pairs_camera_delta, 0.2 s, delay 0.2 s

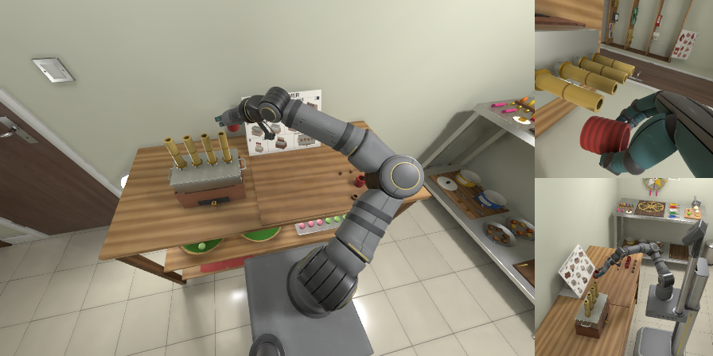R -119 -194 592, -19 -29 94, -97 20 -13, 37, tips 13 13 105, 20 63 105, 5 62 105. Base. Camera 711, 0 -62 -79

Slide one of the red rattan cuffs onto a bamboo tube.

position x=-41 y=+15 z=-14 rotation rx=+0.6 ry=-3.5 rz=-4.4 grip=-15 thumb thumb_x=+0 thumb_y=+6 thumb_z=-1 index index_x=+0 index_y=-4 index_z=+0 middle middle_x=+0 middle_y=-3 middle_z=-1 | base forward=+0 left=+0 turn_left=+0.0
